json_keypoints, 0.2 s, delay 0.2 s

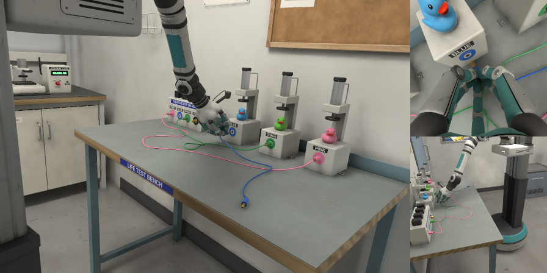R 796 130 62, 60 -27 -75, -78 1 -63, 10, tips 0 -12 145, 11 -4 145, 10 9 146, -10 10 146, -11 -4 145. Base. Camera -188 -505 358, 78 57 -27, 60 -80 7
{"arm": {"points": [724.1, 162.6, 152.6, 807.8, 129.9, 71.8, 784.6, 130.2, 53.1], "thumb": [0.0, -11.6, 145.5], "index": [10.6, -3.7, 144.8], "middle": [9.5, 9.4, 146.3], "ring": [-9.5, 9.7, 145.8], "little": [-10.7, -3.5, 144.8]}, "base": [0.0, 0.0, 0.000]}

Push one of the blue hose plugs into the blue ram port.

{"arm": {"points": [731.5, 161.8, 150.5, 814.5, 129.0, 69.7, 799.3, 129.0, 56.6], "thumb": [0.0, -9.5, 144.4], "index": [7.4, -2.4, 143.1], "middle": [4.0, 5.6, 143.0], "ring": [-4.3, 6.1, 142.9], "little": [-7.6, -2.3, 143.2]}, "base": [0.1, 0.0, 0.000]}
